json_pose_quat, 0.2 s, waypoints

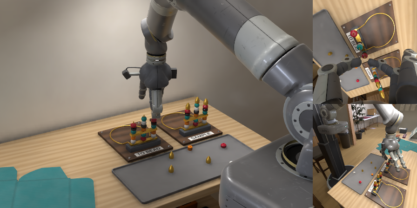R 711 -160 127, 5 -3 -100, 83 -56 6, 15, tips 0 -21 158, 30 112 167, 0 18 160, -30 110 167. Camera -307 724 782, 68 -60 -42, -65 -76 3
{"arm": {"position": [0.711, -0.160, 0.127], "rotation": [0.025, 0.882, 0.471, 0.013], "gripper": 0.015, "thumb": [0.000, -0.021, 0.158], "index": [0.030, 0.112, 0.167], "middle": [0.000, 0.018, 0.160], "ring": [-0.030, 0.110, 0.167]}}

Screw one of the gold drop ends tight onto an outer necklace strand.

{"arm": {"position": [0.697, -0.156, 0.160], "rotation": [0.023, 0.873, 0.486, 0.013], "gripper": 0.016, "index": [0.030, 0.119, 0.162], "ring": [-0.030, 0.121, 0.160]}}
